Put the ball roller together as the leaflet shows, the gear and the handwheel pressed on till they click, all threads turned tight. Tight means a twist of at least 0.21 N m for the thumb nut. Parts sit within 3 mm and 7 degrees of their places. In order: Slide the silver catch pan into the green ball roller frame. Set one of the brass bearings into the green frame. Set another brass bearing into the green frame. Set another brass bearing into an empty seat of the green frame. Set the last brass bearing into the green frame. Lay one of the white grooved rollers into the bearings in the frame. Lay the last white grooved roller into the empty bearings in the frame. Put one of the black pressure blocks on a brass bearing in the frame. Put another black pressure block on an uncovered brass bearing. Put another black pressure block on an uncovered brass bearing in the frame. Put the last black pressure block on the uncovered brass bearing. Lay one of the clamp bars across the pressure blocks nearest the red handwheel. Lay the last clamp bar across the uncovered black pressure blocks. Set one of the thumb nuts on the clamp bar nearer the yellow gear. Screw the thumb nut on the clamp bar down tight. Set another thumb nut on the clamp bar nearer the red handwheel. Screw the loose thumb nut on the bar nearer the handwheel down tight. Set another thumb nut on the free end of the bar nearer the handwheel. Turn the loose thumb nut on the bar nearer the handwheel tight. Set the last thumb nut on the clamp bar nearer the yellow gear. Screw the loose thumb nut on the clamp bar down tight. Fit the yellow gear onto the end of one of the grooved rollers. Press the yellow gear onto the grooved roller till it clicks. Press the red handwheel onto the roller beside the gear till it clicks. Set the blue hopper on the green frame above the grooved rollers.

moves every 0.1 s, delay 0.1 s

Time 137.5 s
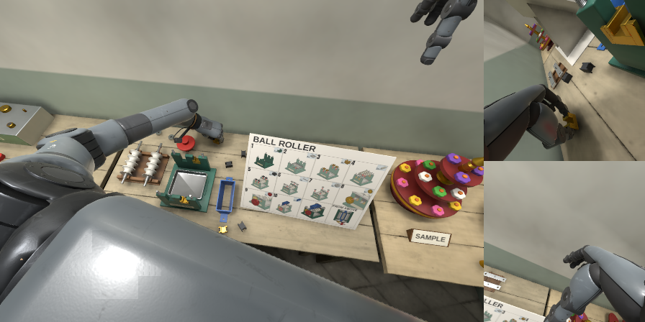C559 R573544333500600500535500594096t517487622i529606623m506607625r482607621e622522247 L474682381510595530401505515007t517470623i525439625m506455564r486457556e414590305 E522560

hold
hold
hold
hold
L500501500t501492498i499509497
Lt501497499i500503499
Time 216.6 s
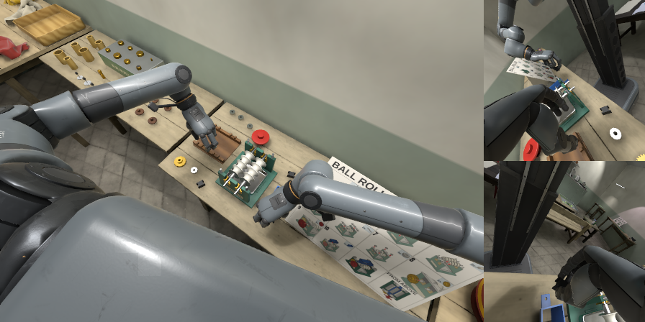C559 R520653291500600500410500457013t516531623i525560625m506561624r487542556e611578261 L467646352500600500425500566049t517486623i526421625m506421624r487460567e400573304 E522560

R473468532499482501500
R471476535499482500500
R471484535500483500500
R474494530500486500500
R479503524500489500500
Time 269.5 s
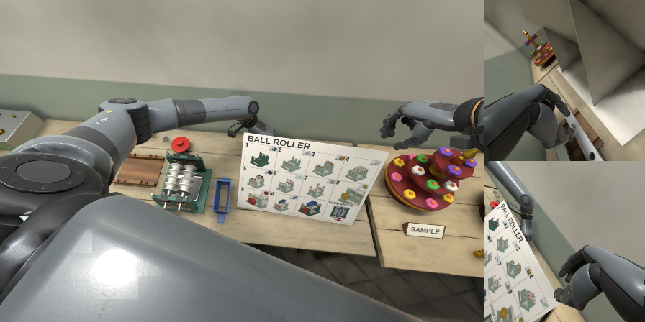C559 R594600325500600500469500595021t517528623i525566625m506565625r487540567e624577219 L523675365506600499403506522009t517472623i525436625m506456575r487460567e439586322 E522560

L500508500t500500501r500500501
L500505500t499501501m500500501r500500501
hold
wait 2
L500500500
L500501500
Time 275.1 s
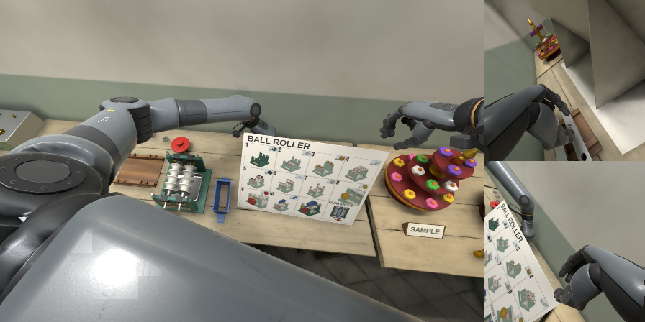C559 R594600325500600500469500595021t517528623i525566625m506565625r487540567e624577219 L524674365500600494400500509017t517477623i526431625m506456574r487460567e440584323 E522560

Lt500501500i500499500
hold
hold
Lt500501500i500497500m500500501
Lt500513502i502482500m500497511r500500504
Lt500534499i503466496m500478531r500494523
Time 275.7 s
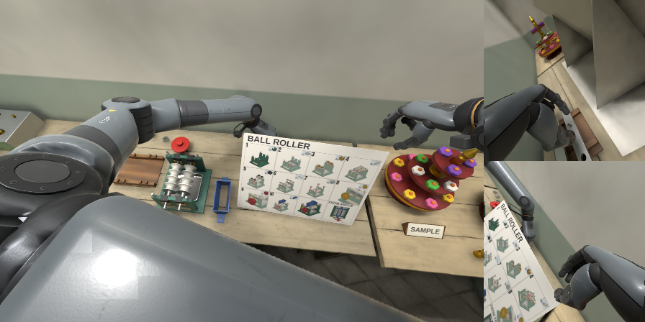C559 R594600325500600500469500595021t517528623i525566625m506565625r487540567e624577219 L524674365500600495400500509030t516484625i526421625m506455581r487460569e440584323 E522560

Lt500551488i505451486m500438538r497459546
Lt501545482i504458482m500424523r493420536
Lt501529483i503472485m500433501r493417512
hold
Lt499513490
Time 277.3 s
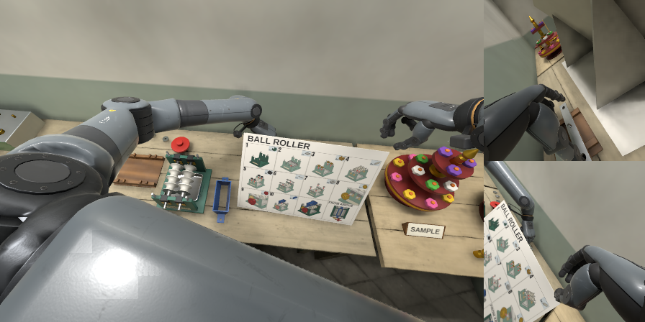C559 R594600325500600500469500595021t517528623i525566625m506565625r487540567e624577219 L524674365500600495400500509072t517513622i529394624m506456576r487459569e440584323 E522560

Lt500498501i500502501r500501497
L497499500501499498500t500496501i500504501r500500498
L493498501501497496500t500499500i500501500
L490498502501496495500t500497501i500503501
L490499502501495495500t499496501i499504501
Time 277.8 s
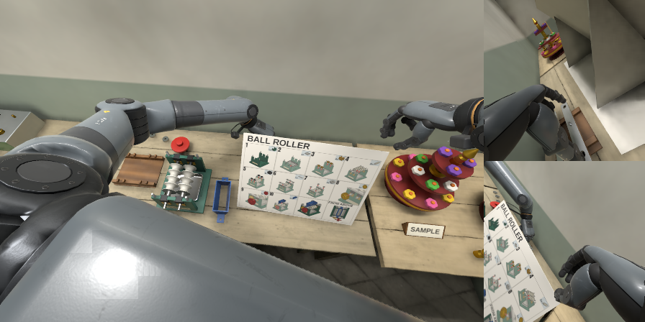C559 R594600325500600500469500595021t517528623i525566625m506565625r487540567e624577219 L521673366506600497400506505067t517510623i529397625m506456575r487459567e435585322 E522560

L490499503500495495500t499492502i499506502
L490499503500495495500t500497501i500501500
L492498502501496495500t500498500i500501500
L493499502501497496500t500492501i499508501m500500498r500500499
L496499501t500483502i499514501m500500497r500500497
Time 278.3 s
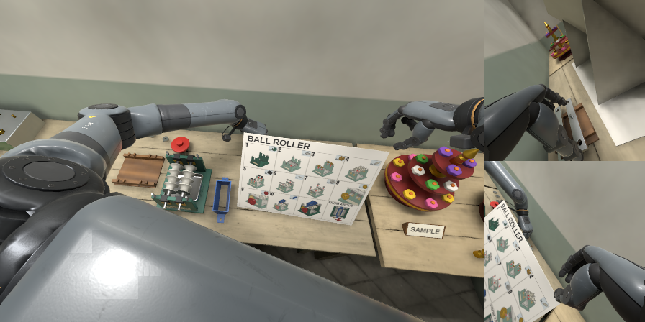C559 R594600325500600500469500595021t517528623i525566625m506565625r487540567e624577219 L517673368514599498401514497052t517501625i528409628m506456574r487459566e429586318 E522560

L498499500500499499500t500479502i499517501m500500497
Lt500506499i501487497m500500502r500500501
Lt500513498i502483496
Lt500496498i500499497
Lt500493499i500504498
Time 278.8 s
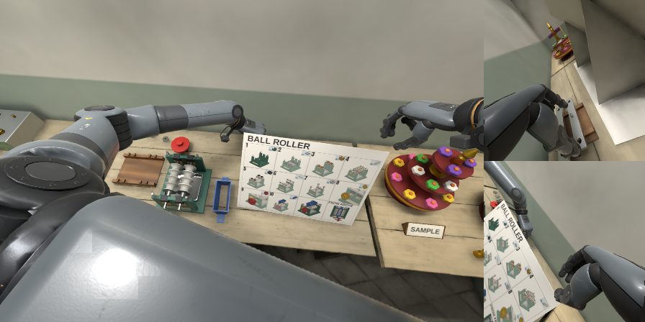C559 R594600325500600500469500595021t517528623i525566625m506565625r487540567e624577219 L516672368515599499401515496050t517499625i527409628m506456575r487459566e428586318 E522560

Lt500498499i500500498
Lt500511499i501489498
Lt500513499i501489499
hold
Lt500504500
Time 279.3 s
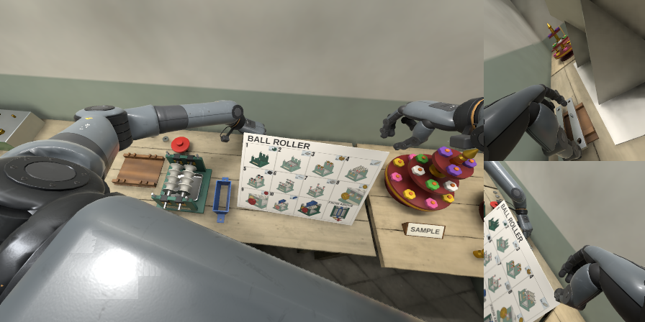C559 R594600325500600500469500595021t517528623i525566625m506565625r487540567e624577219 L516672368515599499401514497056t517503623i528405625m506456575r487459566e428586318 E522560

Lt500503500i500497500
L499501501t500507499i501492499
Lt500508498i501491498
L499501500
L499502500i500498499
L499503500
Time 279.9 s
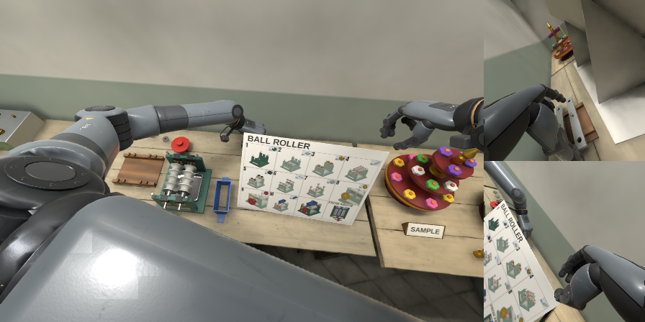C559 R594600325500600500469500595021t517528623i525566625m506565625r487540567e624577219 L516673368515599499401515497070t516512622i529395623m506456575r487459566e428586318 E522560

L500505500
L501508500
L501509500
L500509500
L499508500
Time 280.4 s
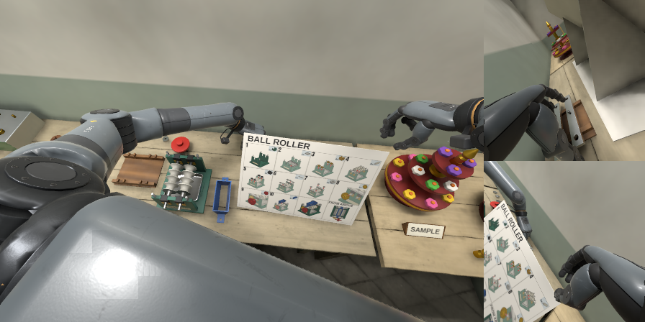C559 R594600325500600500469500595021t517528623i525566625m506565625r487540567e624577219 L516677368514599499401514497071t516512622i529395623m506456575r487459566e430588317 E522560

L500506499
L500504500
hold
L500501500
hold
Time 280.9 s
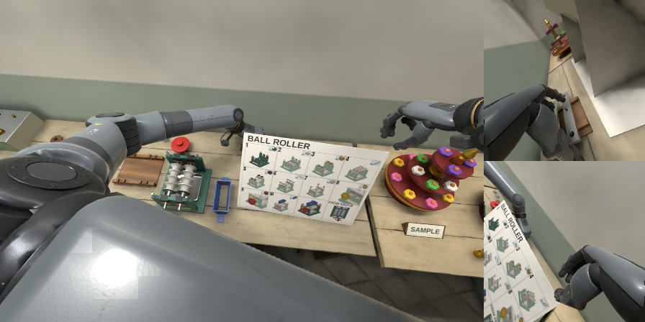C559 R594600325500600500469500595021t517528623i525566625m506565625r487540567e624577219 L516679368514599499401514496071t516512622i529395623m506456575r487459566e431590317 E522560

hold
L500500500
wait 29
Lt500491502i499508502
Lt500490503m500500499
Lt500486503i499512503m500500498r500500498
Lt500497501i500502501m500500499r500501500
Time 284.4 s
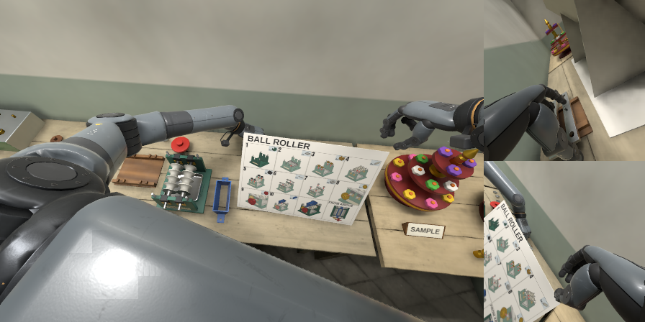C559 R594600325500600500469500595021t517528623i525566625m506565625r487540567e624577219 L516679368514599499401514496054t517501625i528405626m506456574r487459566e432590317 E522560

Lt501494501i500506501m500500499r500500499
Lt500490501i499510501m500500497r500500497
Lt501486501i499514501r500500497
Lm500500497r500500497
Lt501491500i500509500m500500497r500500497
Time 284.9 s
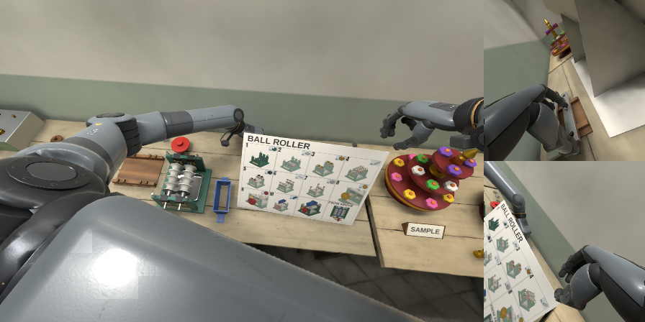C559 R594600325500600500469500595021t517528623i525566625m506565625r487540567e624577219 L516680368514599499401514496044t517495625i527412627m506456569r487460561e432590317 E522560

Lm500500497
Li500508500m500500497r500500497
Lt501493500i500506500m500500497r500499497
Lt501496500i500503500m500500497
Lm500500497r500499498
Lt501491500i500508500m500499498r500499499
Lt500490500i499510500m500499498r500499499
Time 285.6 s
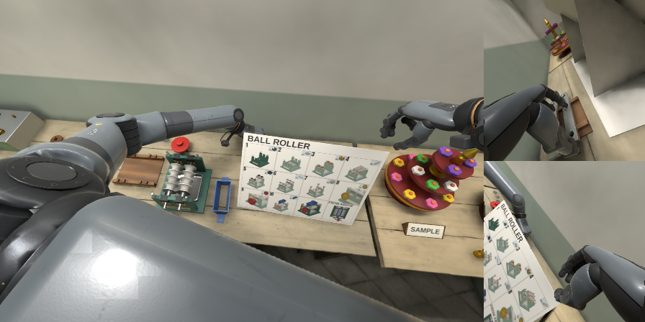C559 R594600325500600500469500595021t517528623i525566625m506565625r487540567e624577219 L516680368514599499401514496045t517495625i527412626m506455564r487458557e432590317 E522560

L500499499t500489500i499511500r500499499e499496502
L500497499t501488500
L500495500
L499494500
L499492500
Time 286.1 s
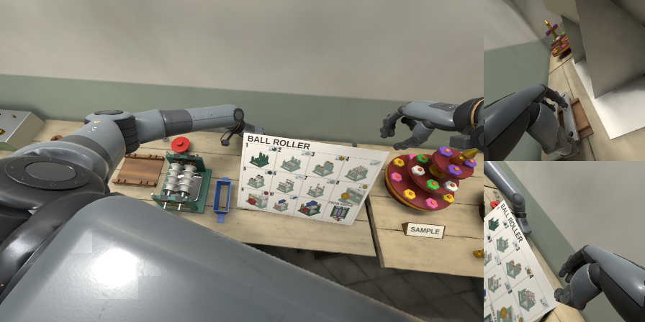C559 R594600325500600500469500595021t517528623i525566625m506565625r487540567e624577219 L516677368514599499401514496044t516494625i527412626m506455563r486457557e430588318 E522560

L500490500
L500490500
L500492500
L500495500
L500497500
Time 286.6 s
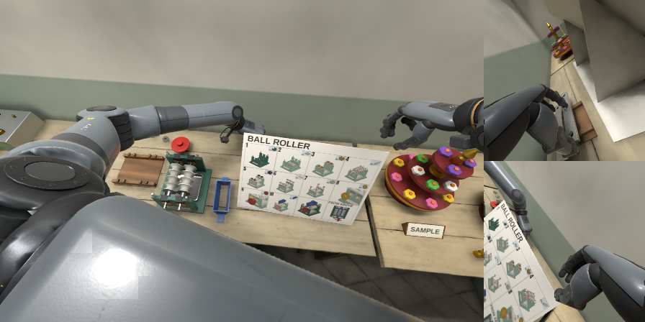C559 R594600325500600500469500595021t517528623i525566625m506565625r487540567e624577219 L516674368514599499401514497044t516494625i527412626m506455563r486457557e428586318 E522560

hold
hold
hold
L499492499
L496483498
L488478497
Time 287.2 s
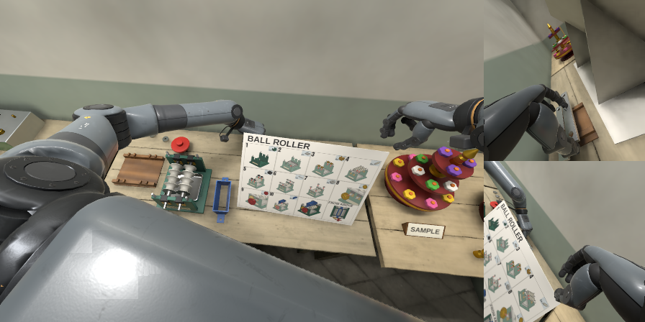C559 R594600325500600500469500595021t517528623i525566625m506565625r487540567e624577219 L515670367514599499401514496044t516494625i527412626m506455563r486457557e426584318 E522560

L479476494
L469474491
L463473489t503488500e464473490
L461471489
L460472489
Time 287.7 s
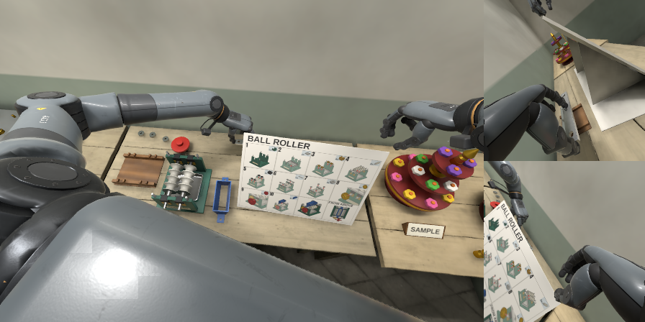C559 R594600325500600500469500595021t517528623i525566625m506565625r487540567e624577219 L499655363515599499401515496044t517494625i527412626m506455563r486457557e408571313 E522560

L460474489
L459476488498501500500
L457479487
L455483487
L454488487
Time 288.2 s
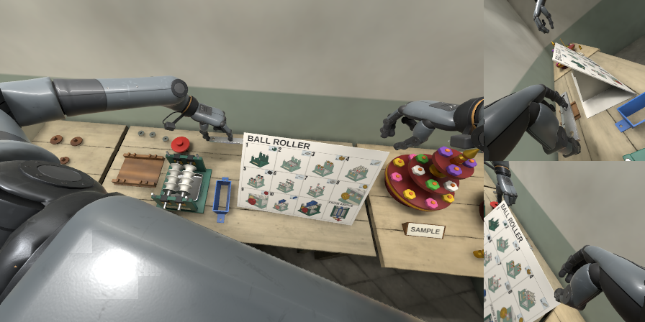C559 R594600325500600500469500595021t517528623i525566625m506565625r487540567e624577219 L473642355514599498401514497044t517494625i527412626m506455563r486457557e394555301 E522560

L453491488
L453496488
L453500487498500500500
L456501488
L461501490
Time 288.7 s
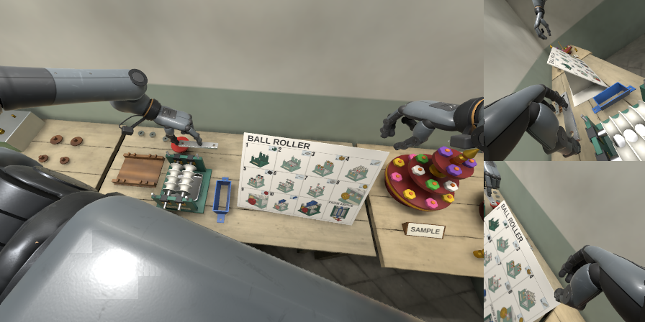C559 R594600325500600500469500595021t517528623i525566625m506565625r487540567e624577219 L448641348514599497401514496044t517494625i527412626m506455563r486457557e388541292 E522560

L471503492
L480505495
L489508497
L495510498
L498507500
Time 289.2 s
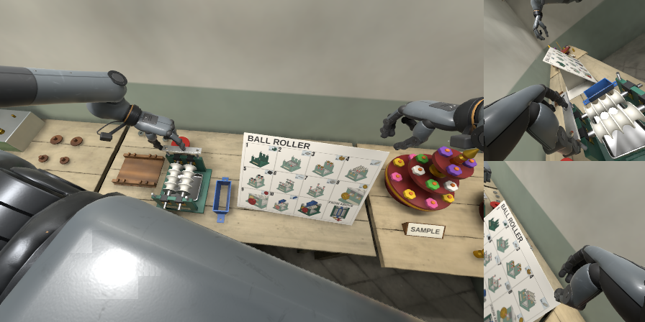C559 R594600325500600500469500595021t517528623i525566625m506565625r487540567e624577219 L440644346514599497401514496044t517494625i527412626m506455563r486457557e388539290 E522560

L499503500500501500500t500489500
hold
hold
L501499500
hold
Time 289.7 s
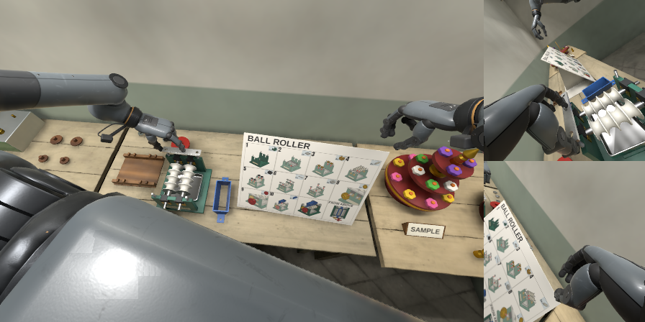C559 R594600325500600500469500595021t517528623i525566625m506565625r487540567e624577219 L440645346514599497401514497044t516494625i527412626m506455563r486457557e388540290 E522560

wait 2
L499501500
L497502500502499499500
L496503501503499499500
L497503501502499499500t502488500i499511499
L499503500
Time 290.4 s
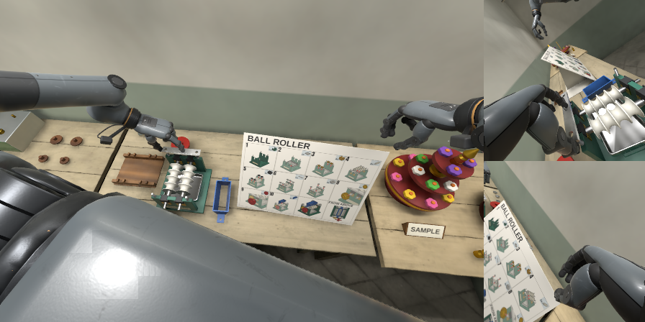C559 R594600325500600500469500595021t517528623i525566625m506565625r487540567e624577219 L439646346515599500401515497044t516494625i527412626m506455563r486457557e387541290 E522560

L500502500
L500502500t503487499i499513499
L500502500
L500502500
L500502499t502486500i499514500e501499502
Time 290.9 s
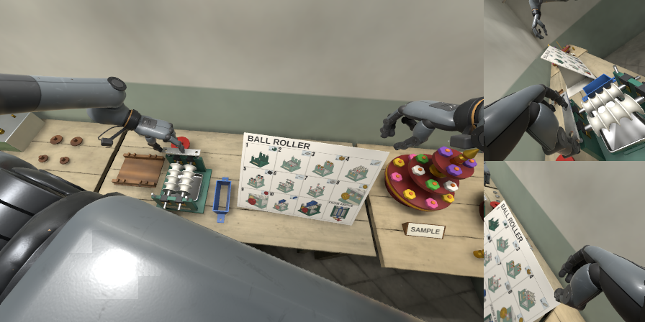C559 R594600325500600500469500595021t517528623i525566625m506565625r487540567e624577219 L439647346516599500401515496044t517494624i527412625m506455563r486457557e387542290 E522560

L500502499
L501503500
L501505500
L500499500
hold
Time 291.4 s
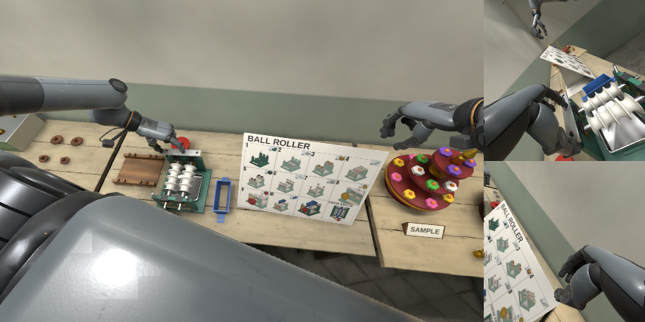C559 R594600325500600500469500595021t517528623i525566625m506565625r487540567e624578219 L439648347517599500401517497044t517494624i527412625m506455563r486457557e388543291 E522560

hold
hold
hold
hold
hold
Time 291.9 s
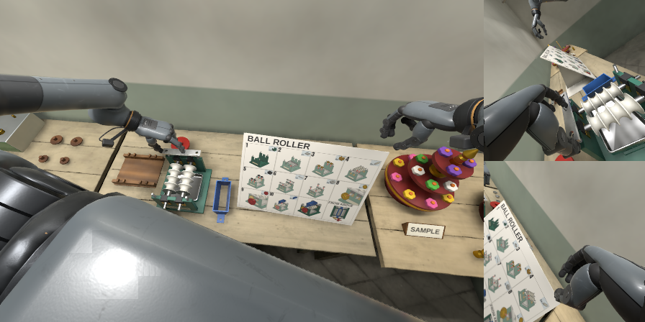C559 R594600325500600500469500595021t517528623i525566625m506565625r487540567e624577219 L439648346516599500401516496044t517494624i527412626m506455563r486457557e388542291 E522560

L500499500500502500500t501486499
hold
L500500500500501500500
hold
hold
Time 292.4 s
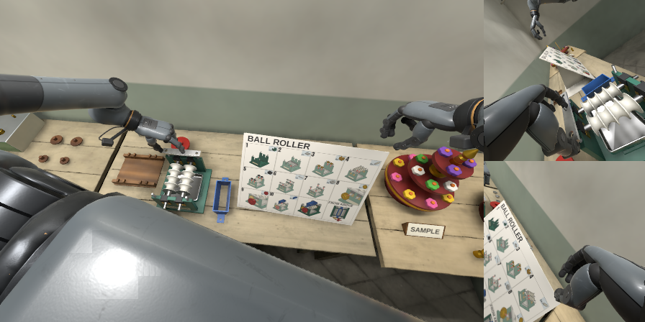C559 R594600325500600500469500595021t517528623i525566625m506565625r487540567e624577219 L439648346516599499401515499044t517494624i527412626m506455563r486457557e388542291 E522560

L500501500
L500502500
L500502500
L500502500
L500502500
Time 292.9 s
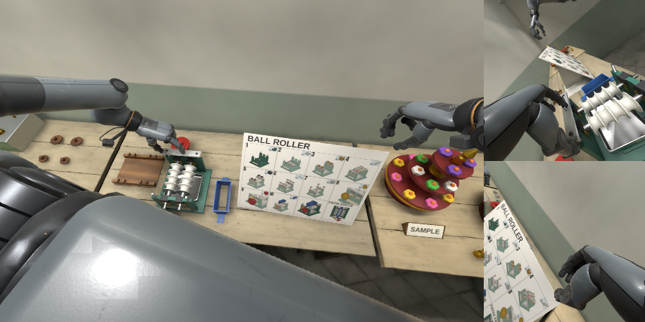C559 R594600325500600500469500595021t517528623i525566625m506565625r487540567e624577219 L439649346515599499401515498044t517494624i527412626m506455563r486457557e388543291 E522560

L500503500500500502500
L500503501500500503500
L501504500
L501505500
L500506500
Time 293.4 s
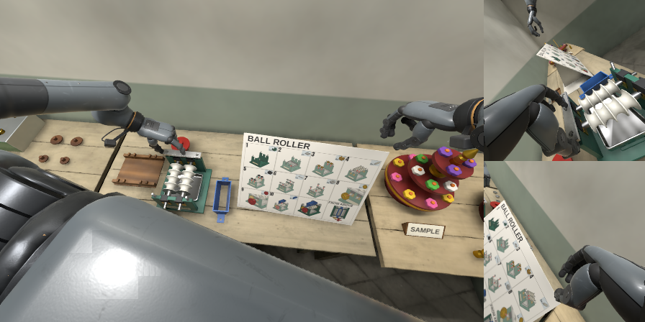C559 R594600325500600500469500595021t517528623i525566625m506565625r487540567e624577219 L439651346513599499401513498044t517494624i527412626m506455563r486457557e388545291 E522560

L500505500
L500505500
L500504500
L500503500
hold
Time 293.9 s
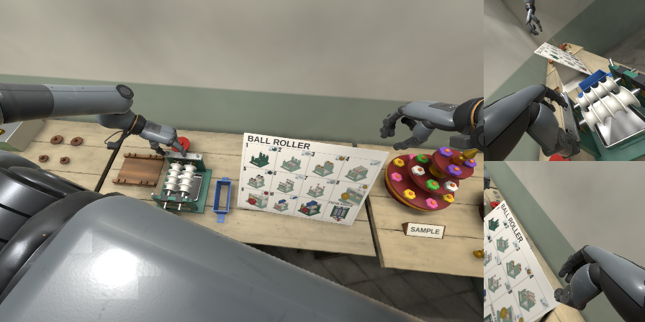C559 R594600325500600500469500595021t517528623i525566625m506565625r487540567e624577219 L439654346513599499401513498044t517494624i527412626m506455563r486457557e388547291 E522560

L500501500
hold
L500500500
hold
hold
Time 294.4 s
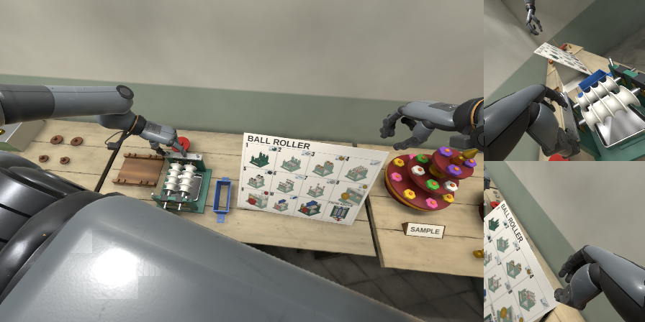C559 R594600325500600500469500595021t517528623i525566625m506565625r487540567e624577219 L439654346513599499401513498044t517494624i527412626m506455563r486457557e388547292 E522560

hold
hold
hold
Lt501488500i499512499
Lt501494500i500505500
Lt500501500i500499500
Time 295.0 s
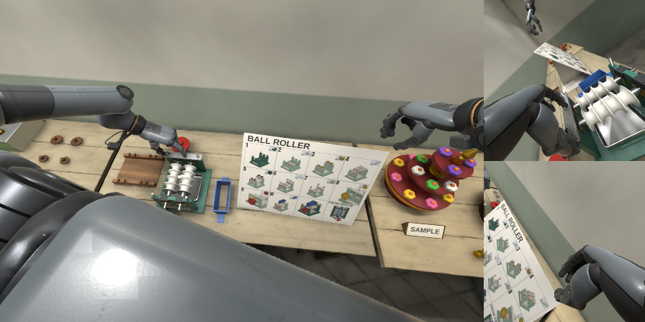C559 R594600325500600500469500595021t517528623i525566625m506565625r487540567e624577219 L439654346513599499401513498044t517494624i527412625m506455563r486457557e388547291 E522560

hold
Lt500502500i500499500
Lt500502500i500498500
Lt500504500i500496500
Lt500511500i501490500m500501505r500502504
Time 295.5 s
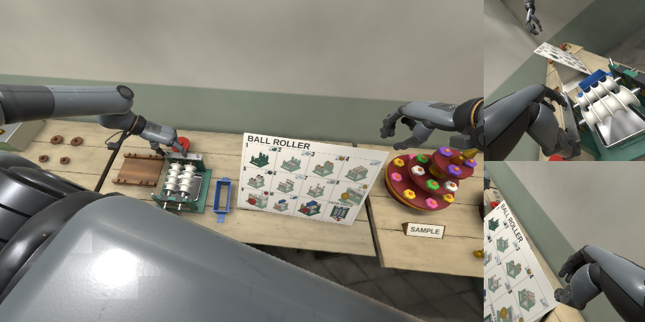C559 R594600325500600500469500595021t517528623i525566625m506565625r487540567e624577219 L439654346513599499401513498051t517498624i528407625m506455563r486457557e388547291 E522560

Lt500512499i501490499m500500506r500501505
Li501493499m500500506r500501505
Lm500500506r500501506
Lm500501505r500501505
Lm500501504
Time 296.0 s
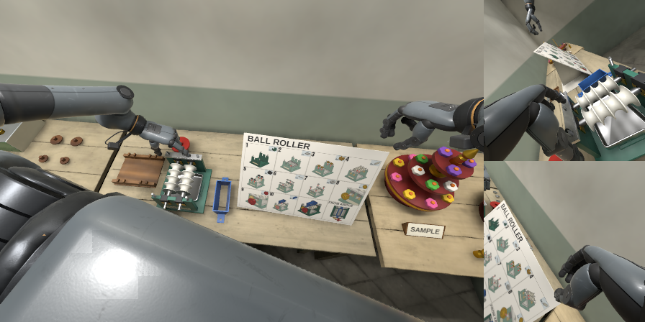C559 R594600325500600500469500595021t517528623i525566625m506565625r487540567e624577219 L439654346513599499401513499066t516509623i529398625m506456572r487460565e388547291 E522560

Lr500500502
Lm500500501
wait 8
L500498500t500498501
L500491500t500503499i500497499
L501483500t500504499
L506480502i500497499
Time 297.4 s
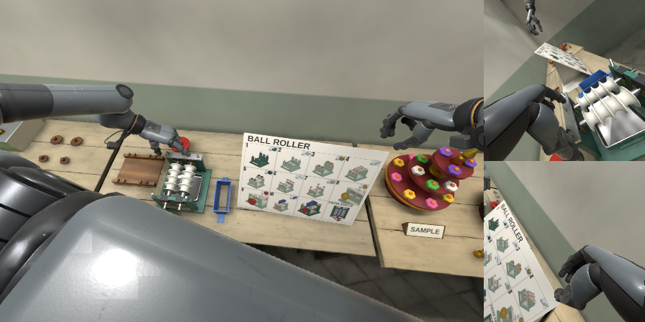C559 R594600325500600500469500595021t517528623i525566625m506565625r487540567e624577219 L439650346513599500401513498068t516511622i529396624m506456574r487460567e388544291 E522560

L514482505501500500500
L525488510
L535495514502499499500
L542503517502499499500
L546507518502499500500
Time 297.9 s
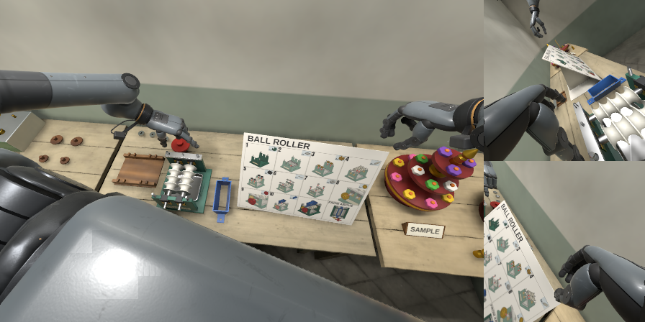C559 R594600325500600500469500595021t517528623i525566625m506565625r487540567e624577219 L454645353514599502401514498071t516513622i529395624m506456574r487460567e389547294 E522560

L548509519502499500500
L548510519503499499500e516528521
L548511518503499499500e519525522
L547511518503499500500e522524522
L547511518503499500500e525524522
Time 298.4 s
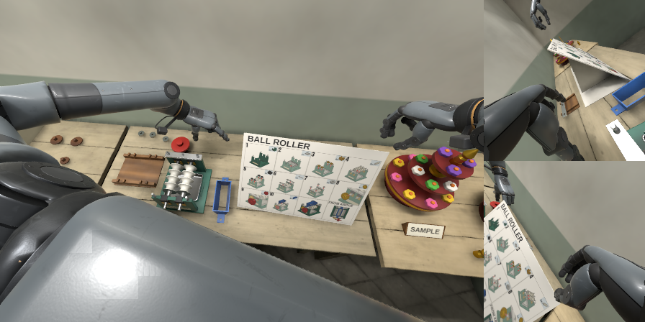C559 R594600325500600500469500595021t517528623i525566625m506565625r487540567e624577219 L478651362514599505401514497071t516513622i529395624m506456575r487460567e398563306 E522560

L547511519503499499500e528522522
L546512519503499499500
L545513519503499500500
L543517517503499500500
L539521515
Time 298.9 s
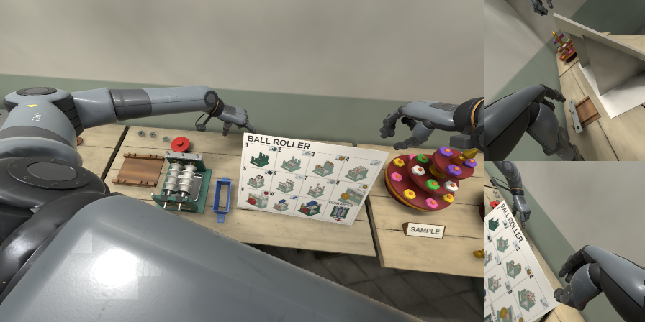C559 R594600325500600500469500595021t517528623i525566625m506565625r487540567e624577219 L506658374515598510401515497071t516513622i529395624m506456575r487460567e416575317 E522560

L529524511502499499500
L518525508502499499500
L508523504
L502519501501499500500
L499511500
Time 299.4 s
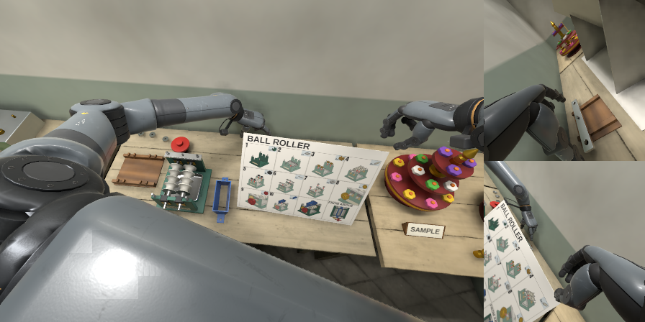C559 R594600325500600500469500595021t517528623i525566625m506565625r487540567e624577219 L516669378515598512401516496071t516513622i529395624m506456575r487460567e429585319 E522560

L499504500
hold
hold
hold
hold
hold
hold
L500500500
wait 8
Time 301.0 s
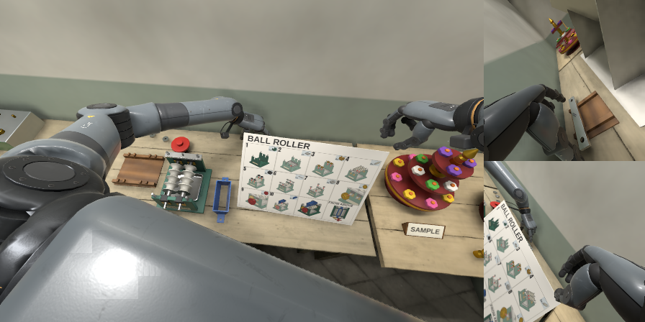C559 R594600325500600500469500595021t517528623i525566625m506565625r487540567e624577219 L516671378515598513401516496071t516513622i529395624m506456575r487460567e429585319 E522560

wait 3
L500505500
L499509499
L499512499
L499512500
L500510500
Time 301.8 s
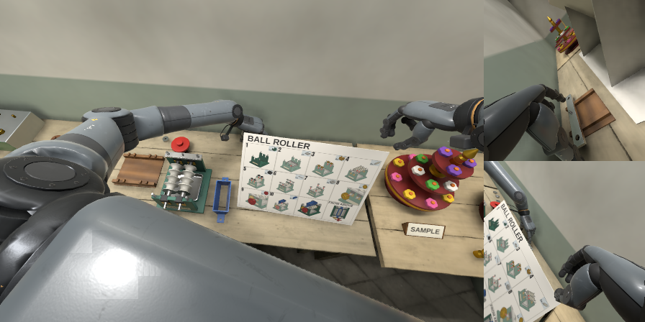C559 R594600325500600500469500595021t517528623i525566625m506565625r487540567e624577219 L515676378515598513401516496071t516513622i529395624m506456575r487460567e431588318 E522560

L501508500
L500506500
L500504500
hold
L500501500
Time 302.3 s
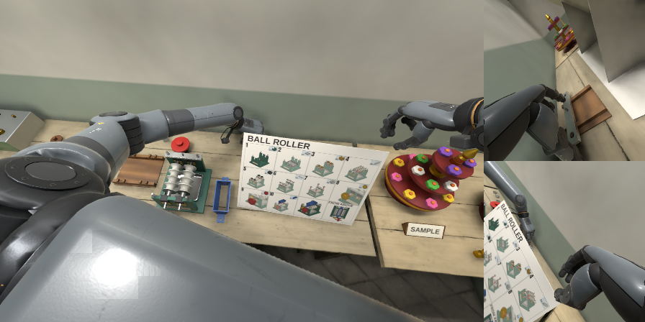C559 R594600325500600500469500595021t517528623i525566625m506565625r487540567e624577219 L515679378515598513401516496071t516513622i529395624m506456575r487460567e433590317 E522560

Lt500491502i499508502
Li499507502
Lt500487503i499511503m500500499r500500499
Lt500496500i499504500m500500501r500500501
Lt501495501i500504501m500500499r500500499
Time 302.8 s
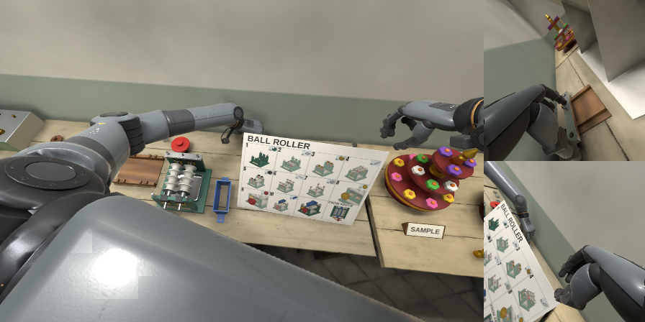C559 R594600325500600500469500595021t517528623i525566625m506565625r487540567e624577219 L515679378515598513401516496054t517501624i528406626m506456575r487460567e433590317 E522560

Lt501491501i500508501m500500497r500500497
Lt500502499i500498499m500500501r500500501
Lt500498500i500502500m500500501r500500501
Lt500506499i501494499m500500502
Li500497499
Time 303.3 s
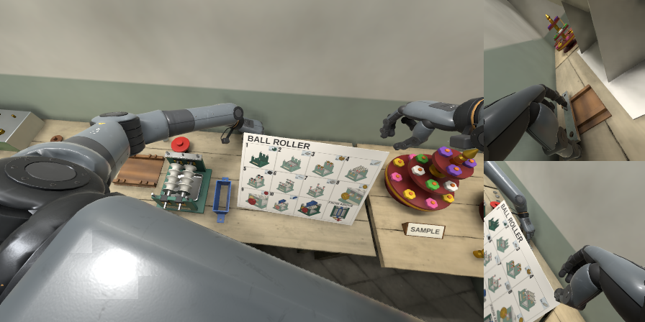C559 R594600325500600500469500595021t517528623i525566625m506565625r487540567e624577219 L515679378515598513401516496053t517500624i528406626m506456575r487460567e433590317 E522560

hold
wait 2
Lt500498500i500502500
Lt500496500i500505500
hold
Lt500497500i500505500
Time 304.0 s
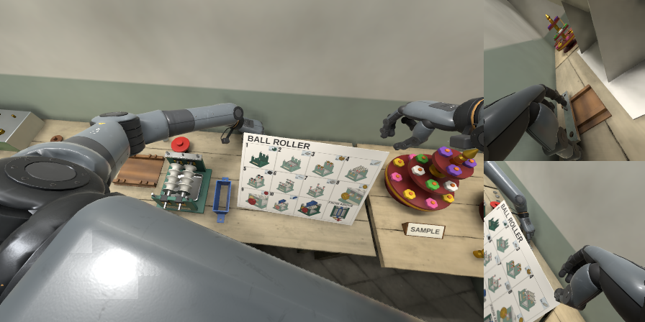C559 R594600325500600500469500595021t517528623i525566625m506565625r487540567e624577219 L515679378515598513401516496052t517500624i528407625m506456575r487460566e433590317 E522560

Lt500497500i500505500
Lt499497500i499505500
Lt499497500i499505500
Lt500499500i500503500
Lt501492500i500508500m500500498r500500498
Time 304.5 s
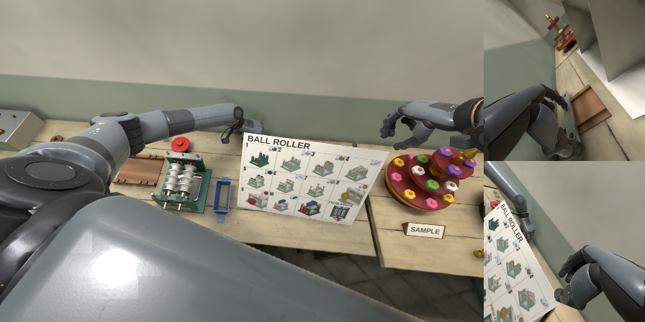C559 R594600325500600500469500595021t517528623i525566625m506565625r487540567e624577219 L515679378515598513401516496046t517497624i527413625m506456575r487460566e433590317 E522560

Lt501486500i499514499m500500497r500500497
Lt501484500i499515499
Lt502483500i499517499m500500497r500500497
Lt501483499i499516499m500500497r500500497
Lt500487498i499512498m500500497r500500497
